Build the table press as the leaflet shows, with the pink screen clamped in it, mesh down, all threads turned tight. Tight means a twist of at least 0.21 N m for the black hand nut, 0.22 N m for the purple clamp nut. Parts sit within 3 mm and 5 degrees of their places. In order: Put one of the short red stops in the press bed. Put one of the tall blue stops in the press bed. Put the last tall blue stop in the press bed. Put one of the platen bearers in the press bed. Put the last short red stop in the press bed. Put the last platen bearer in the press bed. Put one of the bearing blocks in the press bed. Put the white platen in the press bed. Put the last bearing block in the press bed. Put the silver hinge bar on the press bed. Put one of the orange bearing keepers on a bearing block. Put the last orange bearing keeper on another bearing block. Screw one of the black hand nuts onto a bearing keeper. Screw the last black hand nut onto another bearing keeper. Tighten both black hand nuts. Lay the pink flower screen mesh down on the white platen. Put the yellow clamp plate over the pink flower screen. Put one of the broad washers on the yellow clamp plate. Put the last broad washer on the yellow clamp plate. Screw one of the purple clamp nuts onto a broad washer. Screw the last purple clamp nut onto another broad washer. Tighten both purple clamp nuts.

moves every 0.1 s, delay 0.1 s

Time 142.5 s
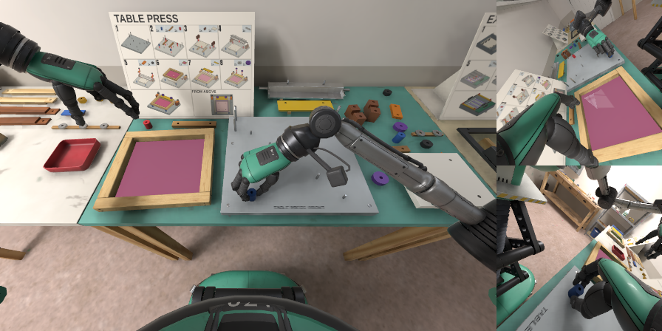C555 R505600298487599493404485476019t515530624i524564625m506564625r490542556l478542551e601575267 L419572333500600500403500474096t515512623i524395624m506394625r490460566l479461560e383555254 E500546

Ri500507500m501508500r500497504l500499504
Ri500503500r500498505l500499503
Rr500500504l500500502
Rr500500504
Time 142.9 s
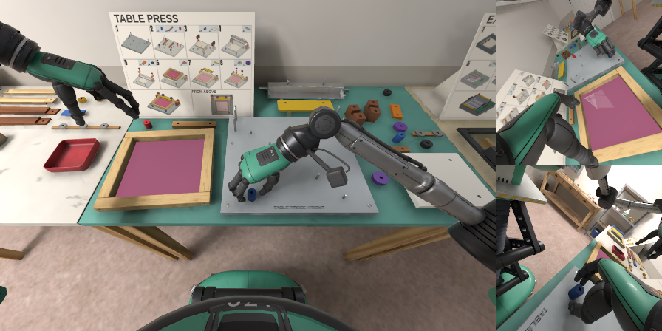C555 R505600298487599493404485476037t515521624i524573625m506574625r490540562l478540555e601575267 L419572333500600500403500474096t515512623i524395624m506394625r490460566l479461560e383555254 E500546

Rl501500502
Rr500500502
Rl500500502
Rr500500501
R501491501
R504475502500501500500
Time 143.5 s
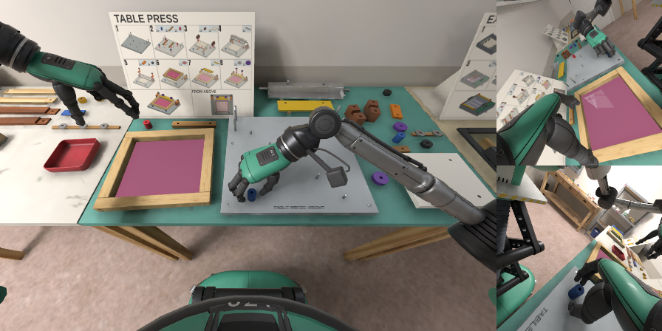C555 R505600298487599493404485476038t515520624i524573625m506574625r490540566l478540559e601574267 L419572333500600500403500474096t515512623i524395624m506394625r490460566l479461560e383555254 E500546

R516468507500503499500l501499501
R536475516500507498500
R552487523499510498500
R560495527499511498500
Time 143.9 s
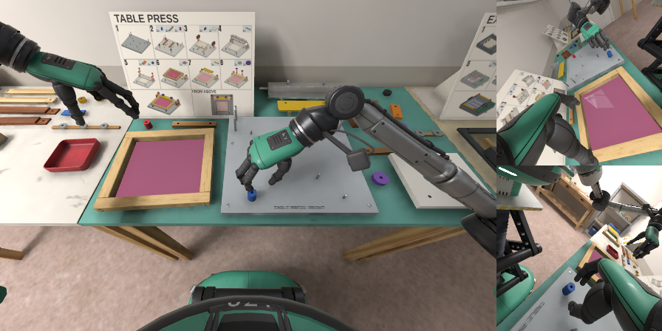C555 R515589303488599494402487482038t515520624i524573625m506574625r490540566l479539560e609568264 L419572333500600500403500474096t515512623i524395624m506394625r490460566l479461560e383555254 E500546

R562499527499511497500
R562500528500511497500
R562500528500512497500e520478481
R562500528500512497500e516479484
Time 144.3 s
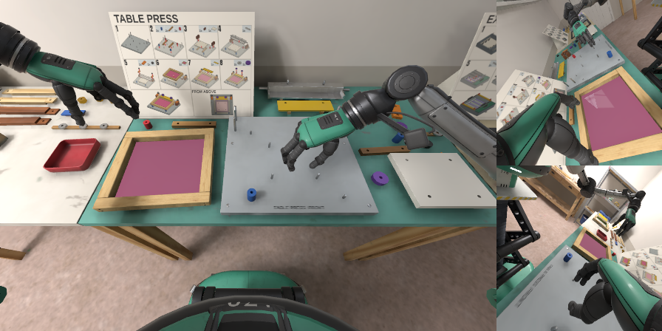C555 R541589315490599495401490498038t515520624i524573625m506574625r490540566l479539560e619559255 L419572333500600500403500474096t515512623i524395624m506394625r490460566l479461560e383555254 E500546

R562500528500512496500e512483488
R561500527500511497500e508487492
R561500528500511497500
R562499528501512497500
